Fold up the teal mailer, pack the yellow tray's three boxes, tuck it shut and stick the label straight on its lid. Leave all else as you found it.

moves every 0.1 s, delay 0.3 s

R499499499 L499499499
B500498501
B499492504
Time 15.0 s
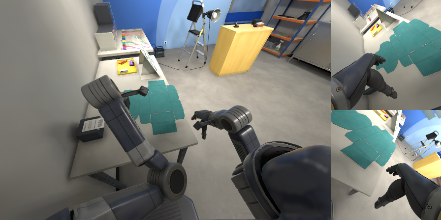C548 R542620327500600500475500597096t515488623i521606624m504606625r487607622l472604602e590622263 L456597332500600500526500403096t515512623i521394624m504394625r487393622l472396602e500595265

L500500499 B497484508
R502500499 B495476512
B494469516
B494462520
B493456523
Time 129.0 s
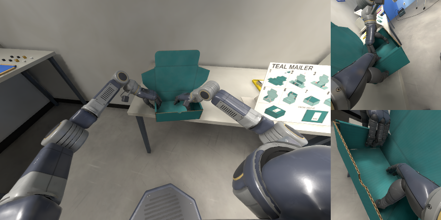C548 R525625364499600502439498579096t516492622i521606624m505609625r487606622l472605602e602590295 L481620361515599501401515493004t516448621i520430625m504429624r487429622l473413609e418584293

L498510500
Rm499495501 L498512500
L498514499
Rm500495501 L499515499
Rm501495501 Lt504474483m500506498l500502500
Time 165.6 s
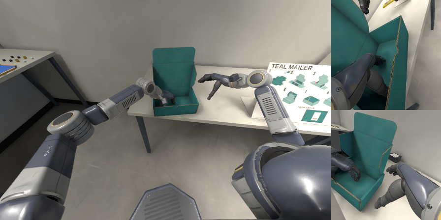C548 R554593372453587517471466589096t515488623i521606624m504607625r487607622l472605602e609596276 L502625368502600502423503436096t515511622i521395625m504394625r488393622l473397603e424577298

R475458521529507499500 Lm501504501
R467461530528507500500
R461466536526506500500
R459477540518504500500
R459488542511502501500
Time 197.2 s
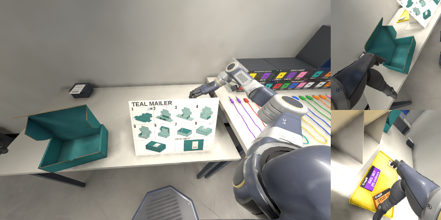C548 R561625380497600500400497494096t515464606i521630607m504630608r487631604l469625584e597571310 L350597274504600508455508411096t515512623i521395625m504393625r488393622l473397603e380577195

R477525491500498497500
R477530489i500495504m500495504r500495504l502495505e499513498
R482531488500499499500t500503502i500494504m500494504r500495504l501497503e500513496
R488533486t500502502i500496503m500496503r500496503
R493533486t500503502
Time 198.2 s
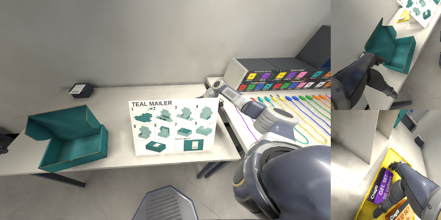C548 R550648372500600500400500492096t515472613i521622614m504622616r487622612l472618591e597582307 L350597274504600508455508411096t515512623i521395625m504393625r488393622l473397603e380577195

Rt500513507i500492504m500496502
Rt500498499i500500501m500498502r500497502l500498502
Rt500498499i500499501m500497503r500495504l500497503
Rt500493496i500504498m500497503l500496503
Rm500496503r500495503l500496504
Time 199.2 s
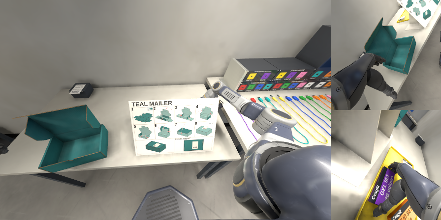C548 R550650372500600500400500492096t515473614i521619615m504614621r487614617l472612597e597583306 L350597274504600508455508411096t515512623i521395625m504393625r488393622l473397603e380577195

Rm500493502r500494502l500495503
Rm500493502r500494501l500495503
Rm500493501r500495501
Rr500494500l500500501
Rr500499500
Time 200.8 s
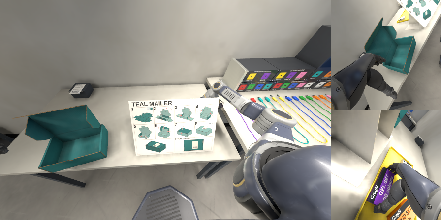C548 R550649373499600501400499492096t516480618i521612619m504610623r487610620l472606601e597583306 L350597274504600508455508411096t515512623i521395625m504393625r488393622l473397603e380577196

R503481504
Rt496505501r500494502
R501499500
hold
R500495500
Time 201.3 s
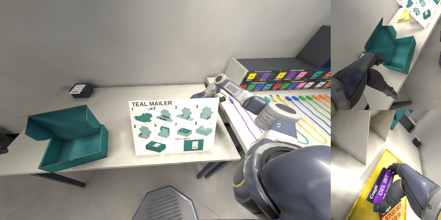C548 R551640375500600500400500492096t517480618i521611620m504609625r487609621l472604603e597577308 L350597274504600508455508411096t515512623i521395625m504393625r488393622l473397603e380577195

R499473506500501498500
R497450513500502496500e494470512
R493442515500502496500e490464515
R491445512500501497500e488469513
R489452509500501497500e488474511
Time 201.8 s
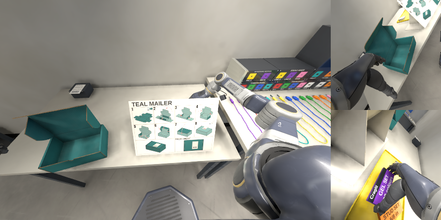C548 R550632377502600500400502493096t516480618i521611620m504609625r487608621l472604603e596571311 L350597274504600508455508411096t515512623i521395625m504393625r488393622l473397603e380577195

R488461507500502498500e488479509
R485472503500501499500t496505501i500499500r501494501e490485506
R482481499500501499500e492489505
R474488495e492493505
R465491493e491495505
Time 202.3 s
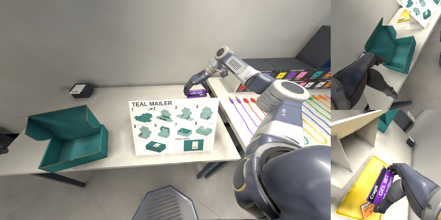C548 R546608383507600500400507496096t516480618i521611620m504609625r487608621l472604603e591559315 L350598274504600508455508411096t515512623i521395625m504393625r488393622l473397603e380577195

R456493489e490494505
R450493487501501500500
R447495485
R445494484e479494511
R446494484500500500500
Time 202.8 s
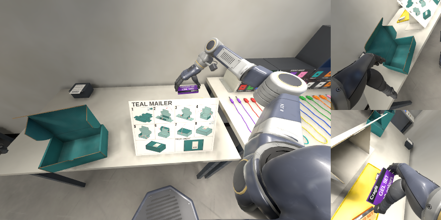C548 R526600380508600500400508497096t515480618i521610620m504608625r487608621l472604603e585553319 L350597274504600508455508411096t515512623i521395625m504393625r488393622l473397603e380577195

R448492484
R452490484500500501500e474493510
R456487484500500502500e477491507
R456482484500498504500e475493507
R455477483500497505500e472494507
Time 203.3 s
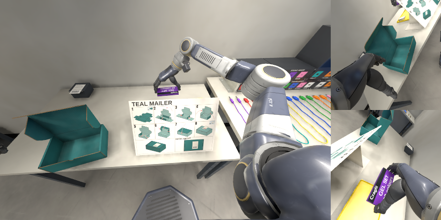C548 R496597372509600500400509497096t515480618i521610620m504608625r487608621l472604603e573550324 L350597274504600508455508411096t515512623i521395625m504393625r488393622l473397603e380577195

R455474483499496506500e472494505
R456473483499495508500e473495504
R457472482499495509500t497504501i500501500e474496503
R459473481500495508500e473496502
R462474479500496508500i500499501r500495502e476496501
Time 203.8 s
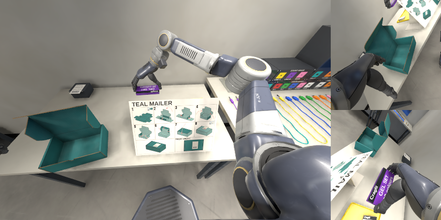C548 R473587364502600500400502493096t515480618i521610620m504608625r487608621l472604603e562547327 L350598274504600508455508411096t515512623i521395625m504393625r488393622l473397603e380577195

R466477478499496507500t498505502e478497500
R471482478499497506500e481497500
R475488477500498504500i500499500r500494502e486498499
R480495473500498503500e492498499
R484502469500499501500
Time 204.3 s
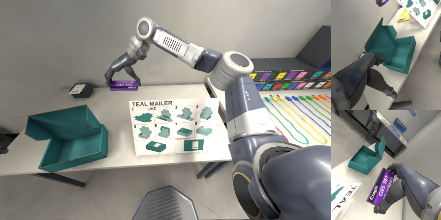C548 R449572352487599497402487484096t515479618i521610621m504608625r487608622l472604603e547544327 L350597274504600508455508411096t515512623i521395625m504393625r488393622l473397603e380577195

R488511463
R491519458500500499500
R493526453500500499500e502499500
R494531450500500499500e499496499
R494534450500500498500
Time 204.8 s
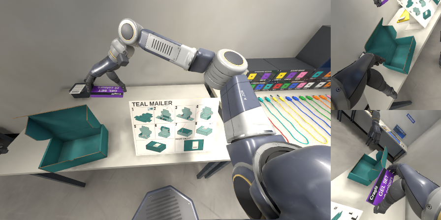C548 R438574335485599497403484482096t515479618i521610620m504608625r487607622l472604603e545543327 L350597274504600508455508411096t515512623i521395625m504393625r488393622l473397603e380577195

R494536452500500498500
R493537457500500498500
R492537462501500498500e480498498
R489534472e477498497
R486530482501501499500e476503497
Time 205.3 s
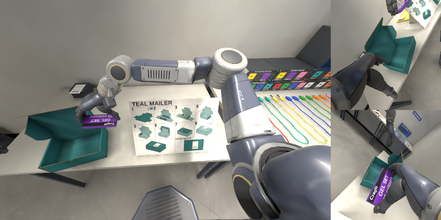C548 R434590312488599498402488482096t515479618i521610620m504608625r487607622l472604603e543542327 L350597274504600508455508411096t515512623i521395625m504393625r488393622l473397603e380577195

R481527491500504499500t499505502i500498501m500493501e471505495
R474524498500508499500
R466522503500514499500
R459521507500520499500
R453519512501524500500e448502475
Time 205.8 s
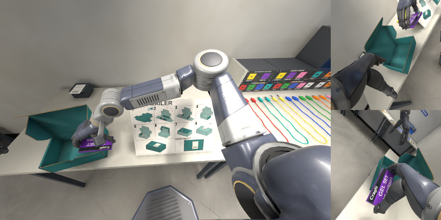C548 R427609299491600499402491485096t515479618i521610621m504608625r487607622l472604603e530543325 L350598274504600508455508411096t515512623i521395625m504393625r488393622l473397603e380577196

R453517515501524500500e450507472
R471509510501516501500
R492502504t497506501
hold
R502498500
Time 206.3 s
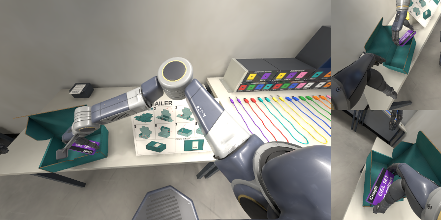C548 R404621304494600501402493521096t516478618i521609621m504608625r487607622l472604603e506545315 L350598274504600508455508411096t515512623i521395625m504393625r488393622l473397603e381577196

R499501501500500500500
R487511509499500497500
R477522516499500495500
R481535513499500496500
R491542507499500498500
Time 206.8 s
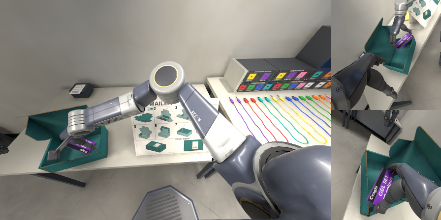C548 R400622306493600502404493526096t516479618i521609621m504608625r487607622l472604603e501549312 L350597274504600508455508411096t515512623i521395625m504393625r488393622l473397603e380577196

R497543502500500499500e488531487
R500538500e490525488
R501526499e492518491
R501514500500500500500
R501506500
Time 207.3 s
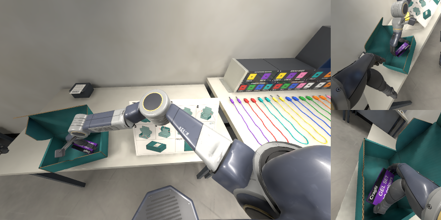C548 R393643311500600500403500526096t516479618i521609621m504608625r487607622l472604603e493567305 L351598274504600508455508411096t515512623i521395625m504393625r488393622l473397603e381577195

R502504499
hold
R502501499t496505502i500497501m502493501r501495501
hold
hold
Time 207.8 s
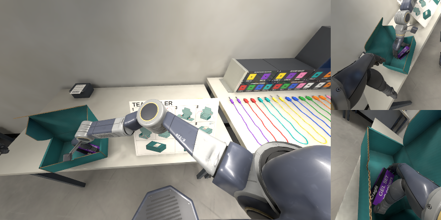C548 R393649311499600500403499526096t516479618i521609621m504608625r487607622l472604603e492571304 L350598274504600508455509411096t515512623i521395625m504393625r488393622l473397603e381577195

Rt501504502i500498501m501495501r500497501
Rt499502500i500499500m500499500r500499500
Rt500500499i500501499m500501499r500501500
Rt501498499i500503499m500502499r500502499l500502499
Rt503496498i500504498m500503498r500503498l500503498
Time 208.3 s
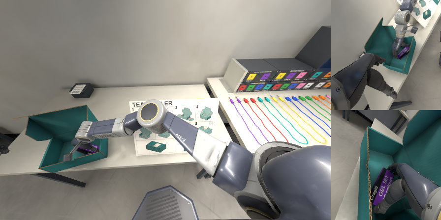C548 R393650311499600500403499526096t516478618i521609621m505608625r487607622l472604603e492571304 L350598274504600508455509411096t515512623i521395625m504393625r488393622l473397603e381577196

Rt502495497i500504497m500504498r500504497l500504497
Rt495495496i500506496m500511492r500510493l500511491
Rt497499499m499512492r500510493
Rt498501500i500504498m500507495
Ri500502499m500501499l499506495
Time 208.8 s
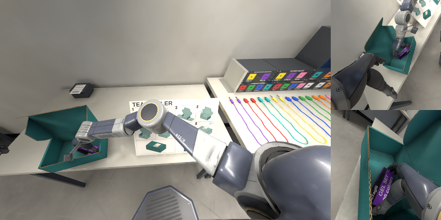C548 R393650311500600500403500526096t518473615i521614618m504612622r487612619l473605601e492571304 L350598274504600508455508411096t515512623i521395625m504393625r488393622l473397603e381577196

Ri500502500l499503497
Ri500501500l499503497
hold
hold
R502495499
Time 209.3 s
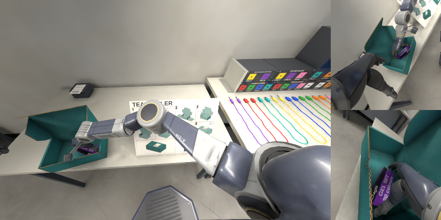C548 R393650311500600500403500526096t515473614i521620616m504621616r487621613l472616594e492571304 L350598274504600508455508411096t515512623i521395625m504393625r488393622l473397603e381577195

R502481498
R504466498
R506454497501501502500e509468512 Le499500501
R509450494501500503500e512461512
R518455489501500503500
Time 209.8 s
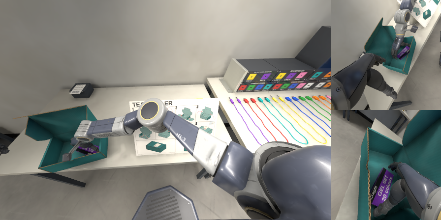C548 R393647311500600500403500526096t515473614i521619616m504620616r487621613l472617592e493569305 L351598274504600508455508411096t515512623i521395625m504393625r488393622l473397603e381577195

R524464484501500504500
R518479488
R508493495
hold
hold
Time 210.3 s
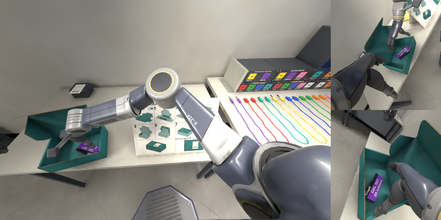C548 R401622306493600503404493526096t515473614i521619616m504620616r487621613l472617592e503545313 L350597274504600508455508411096t515512623i521395625m504393625r488393622l473397603e381577195

R518484495500489501500t500503502i500496503m500496503r500496503l500498502
R536468492500478501500t500505503i500495503r500495503l500497503
R544461494500476501500i500495503m500495503r500495503l500497503e549492525
R543463496500479501500t500503502i500496502m500496503r500496503l500496503e546496520
R540466498500485501500t500502501l500497503e543496515
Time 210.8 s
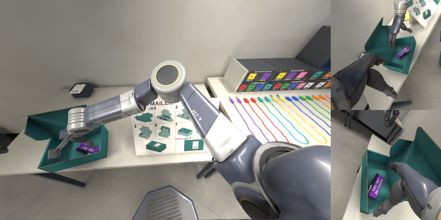C548 R404619304493600502402493520096t515474615i521619616m504620617r487620613l472616593e507544315 L351598274504600508455509411096t515512623i521395625m504393625r488393622l473397603e381577196

R538467501499490501500t500502501i500499501e541493510
R538467507499494501500i500501500e542493507
R538467515499497502500t500504502i500498501m500498501e543496505
R537467523499498502500t500499500i499500500m500499500e542501504
R537468530499498502500t500504501i500497501m500498500e540506503
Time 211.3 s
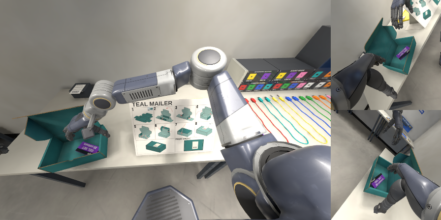C548 R425600303490600499401490487096t515479618i521613620m504614621r487614618l472612597e532540325 L350598274504600508456509411096t515512623i521395625m504393625r488393622l473397603e381577195

R536469536499499503500t500499500i500501500m500501500e537508501
R535471539499499503500m500501500e533508499
R535474540499499502500e528508498
R535477541500499502500e524510498
R536483540500500502500e521511498
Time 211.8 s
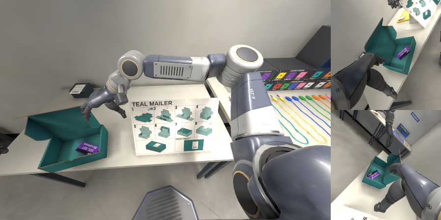C548 R444582317485599498402485483096t515483619i521611621m504612622r487614618l472611597e555540326 L350597274504600508455509411096t515512623i521395625m504393625r488393622l473397603e380577195

R537489537e519509497
R538495533500501500500e519508496
R539501530500502499500e520509495
R541509528500505499500e523508493
R542514527500508498500e526507490
